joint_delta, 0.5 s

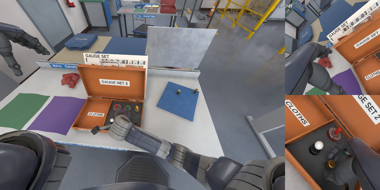R joints -36 24 -36 99 -15 -95 50, 330 152 43, 0 1 -100, 95 32 1, 29, tips 15 24 124, 24 68 125, 7 69 125, -10 40 66, -22 39 59. L joints 89 99 -38 98 99 -104 15, 368 400 413, 0 0 -100, -100 0 0, 96, tips 15 12 123, 21 -106 124, 4 -106 125, -13 -107 122, -28 -104 102. Torso joints 552. Base. Head 5 52. Camera 107 9 606, 61 5 -79, 9 -100 0

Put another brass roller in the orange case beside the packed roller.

R500531513541517438474501t499500500i500500500m500499500r500500500l500500500
